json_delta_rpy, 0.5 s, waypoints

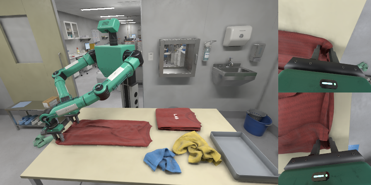R 527 -96 15, -6 11 -99, 47 -87 -12, 31. L 706 -11 15, -4 9 -99, 47 -88 -10, 31. Base. Camera 963 849 679, -76 -50 -42, -54 84 -4

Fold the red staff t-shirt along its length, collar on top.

{"right": {"position": {"x": -3.5, "y": 5.2, "z": -2.9}, "rotation": {"roll": 1.0, "pitch": 0.9, "yaw": -0.1}, "grip": 0.21}, "left": {"position": {"x": -3.4, "y": 7.4, "z": -5.3}, "rotation": {"roll": 2.3, "pitch": 1.4, "yaw": 0.2}, "grip": 0.21}, "base": {"forward": 0.0, "left": -0.1, "turn_left": 0.0}}
